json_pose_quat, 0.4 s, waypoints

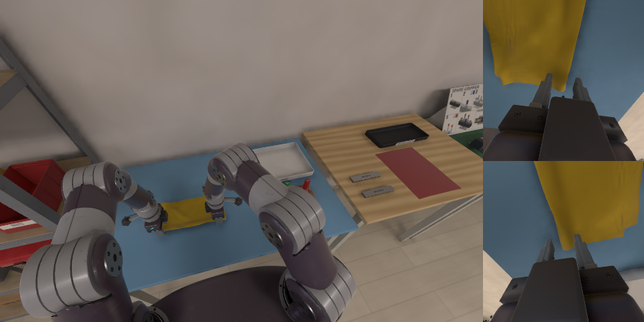R 430 -18 31, 2 0 -100, 100 -6 2, 42. L 436 223 31, 1 0 -100, -100 6 -1, 42. Base. Camera 20 -18 827, 65 -16 -74, -24 -97 0
{"right": {"position": [0.430, -0.018, 0.031], "rotation": [0.009, 0.728, 0.685, 0.007], "gripper": 0.042}, "left": {"position": [0.436, 0.223, 0.031], "rotation": [0.004, -0.685, 0.729, -0.006], "gripper": 0.042}, "base": [0.000, 0.000, 0.000]}

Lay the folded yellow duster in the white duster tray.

{"right": {"position": [0.436, -0.019, 0.011], "rotation": [0.016, 0.728, 0.685, 0.016]}, "left": {"position": [0.443, 0.224, 0.011], "rotation": [0.012, -0.685, 0.729, -0.011]}}
